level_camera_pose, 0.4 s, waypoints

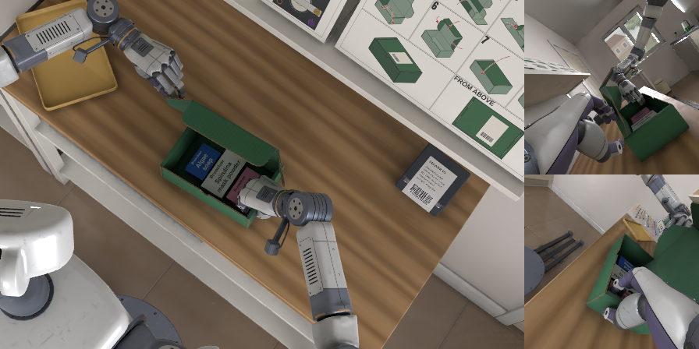R 88 1482 448, -3 100 4, -83 -4 56, 3, tips 14 34 124, 23 52 124, 7 53 124, -10 42 56, -22 41 51. L -101 1385 682, 49 77 -41, -59 64 50, 35, tips 15 -22 124, 23 -70 125, 6 -73 125, -10 -40 66, -21 -39 59. Base. Camera 2385, 7 94 34, 100 -7 0
R522871362497600504417496556003t500500500i500500500m500500500r500500500l500500500 L475846421549577459441564550035t500500500i500500500m500500500r500500500l500500500 B500500500

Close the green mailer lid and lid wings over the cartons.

R522875362496600502417496556000t504529488i498489495m498488494r500499501l501499501 L479847411551582474426557536037t500501500i502497501
